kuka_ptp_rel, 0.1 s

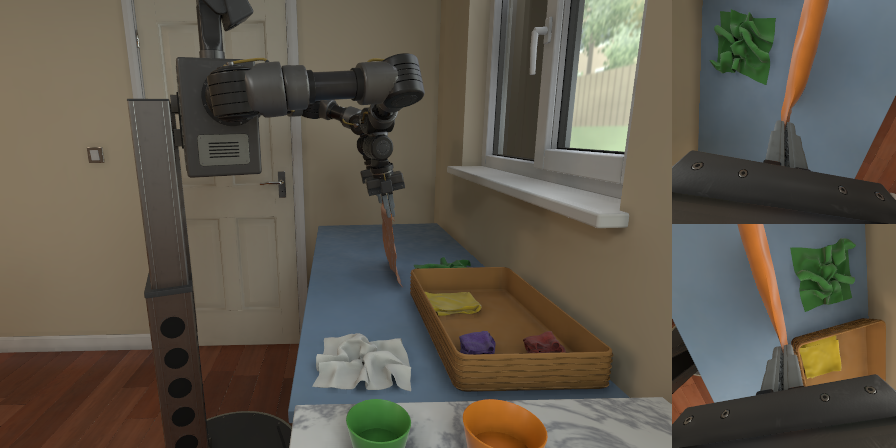R joints 96 11 -111 99 -67 -10 107, 540 -81 1045, 22 2 -97, 92 -34 20, 2. L joints 96 20 -115 81 -56 5 42, 627 154 1045, 16 -16 -97, -92 34 -20, 2. Torso joints 894. Base. Camera -49 -1200 1299, 33 92 -22, 94 -35 -2

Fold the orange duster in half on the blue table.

R: PTP_REL {A1 -1.26, A2 -1.43, A3 -0.55, A4 2.21, A5 -0.75, A6 -3.17, A7 3.47}
R: GRIP(0.0)
L: PTP_REL {A1 -1.03, A2 2.20, A3 0.06, A4 3.91, A5 0.82, A6 -2.93, A7 0.88}
L: GRIP(0.0)
